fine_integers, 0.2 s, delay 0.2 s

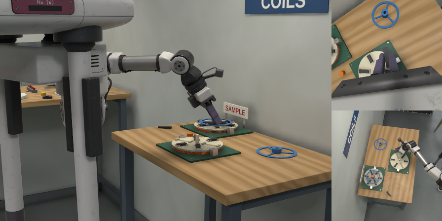R 703 -115 117, 39 -35 -85, -64 -77 2, 13. Base. Camera -518 -915 441, 75 63 -20, 64 -77 0
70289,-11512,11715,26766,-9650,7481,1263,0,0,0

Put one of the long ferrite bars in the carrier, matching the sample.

69836,-2707,10720,23409,-14714,6558,0,-1,26,-1
